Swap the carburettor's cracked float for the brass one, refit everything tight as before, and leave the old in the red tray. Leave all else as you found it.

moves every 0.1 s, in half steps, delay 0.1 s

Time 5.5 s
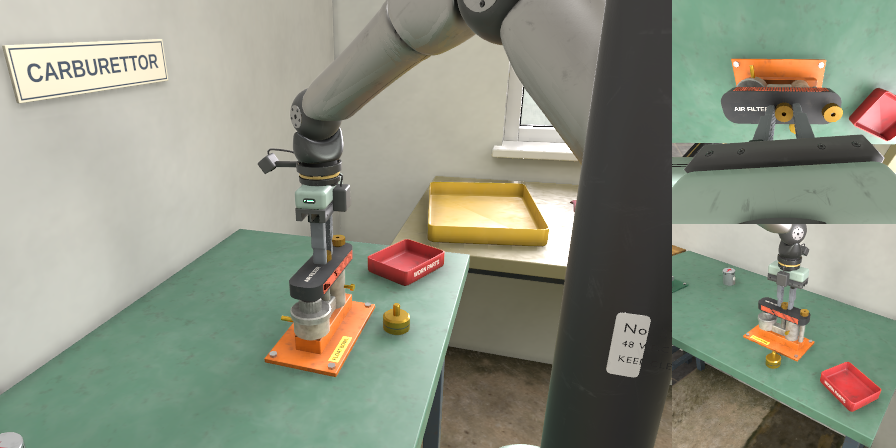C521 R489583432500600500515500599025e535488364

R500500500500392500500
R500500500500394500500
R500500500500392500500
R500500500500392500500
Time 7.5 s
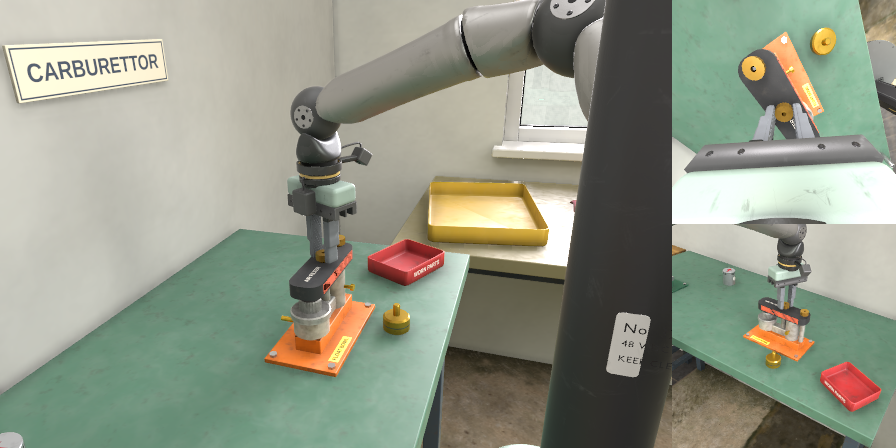C521 R489583432500600500576500435025e561497384

R498500500500392500500
R498500500500392500500
R498500500500392500500
R500500500500392500500
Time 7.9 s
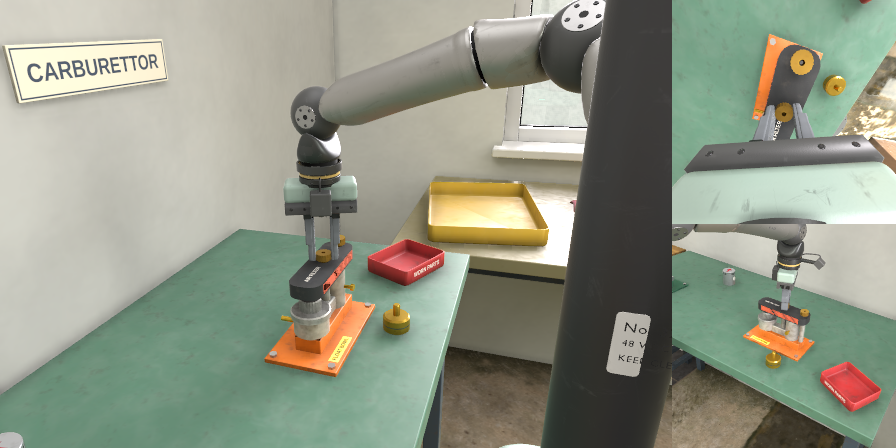C521 R489583432500600500599500513025e565502388

R500500500500400500500e518528519
R500500500500440500500
R500500500500480500500
hold
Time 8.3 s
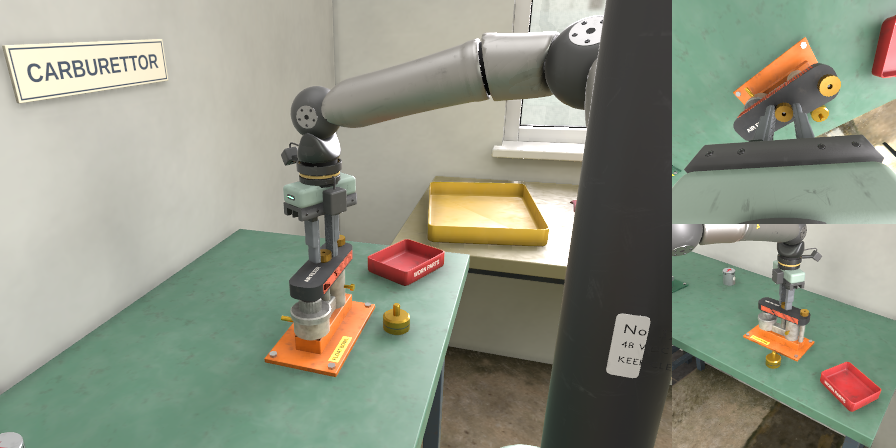C521 R489583432500600500576500565025e568507392

hold
R500500500500500500510
R500500500500500500509
hold
hold
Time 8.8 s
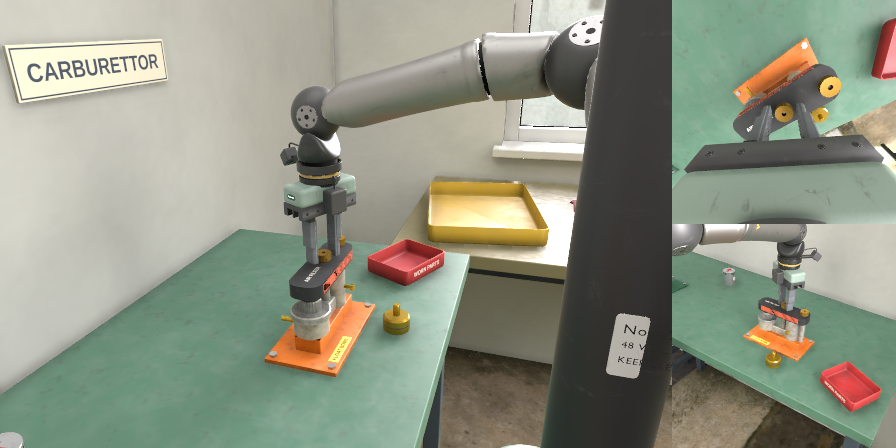C521 R489583432500600500575500566034e568507392

R500500500500508500500
R500500500500546500500
R500500500500588500500
R499500498500604500500
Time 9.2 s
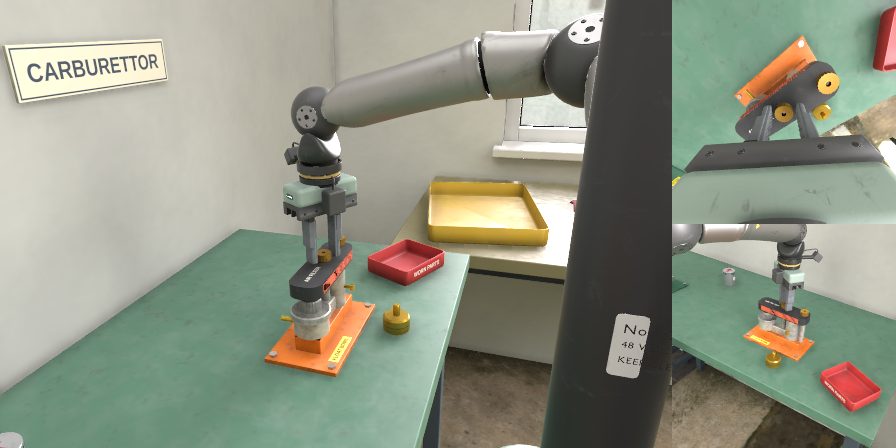C521 R489583432500600500585500553034e567506391

R500500498500606500500
R500500500500608500500e485480484
R500498500500608500500
R500500502500608500500
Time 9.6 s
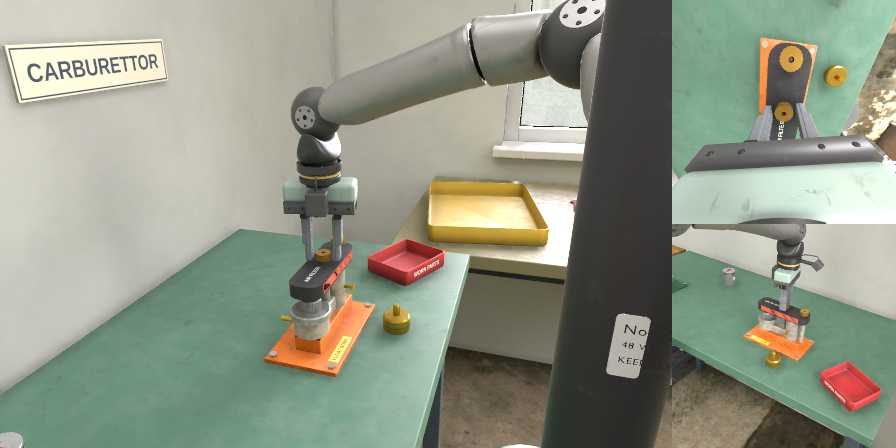C521 R489583432500600500597500475034e564501387

R498500500500608500500
R500500500500608502500
R500500500500608500500
R500500500500608500500
